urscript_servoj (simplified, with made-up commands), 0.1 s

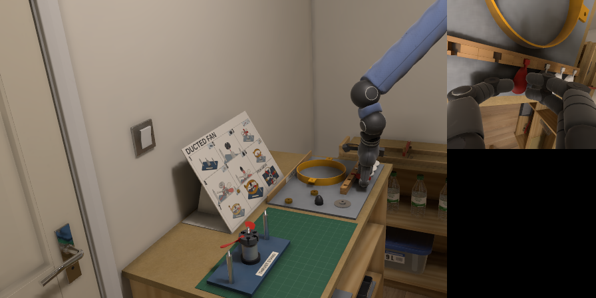R joints 84 72 -125 112 -61 -40 -145, 536 -639 25, 13 -40 -91, 4 -91 41, 20, tips 0 -25 158, 15 17 160, -15 18 159. Torso joints 921. Base. Camera 359 820 705, 42 -84 -35, -91 -41 -10
servoj([1.4710, 1.2553, -2.1882, 1.9476, -1.0595, -0.6937, -2.5331])
rq_move(222)
set_thumb([0.000, -0.025, 0.158])
set_index([0.015, 0.017, 0.160])
set_middle([-0.015, 0.018, 0.159])
set_torso([0.921])
set_base([0.000, 0.000, 0.0000])

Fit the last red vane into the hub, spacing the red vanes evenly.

rq_move(228)
set_thumb([0.000, -0.022, 0.157])
set_index([0.015, 0.015, 0.159])
set_middle([-0.015, 0.016, 0.159])
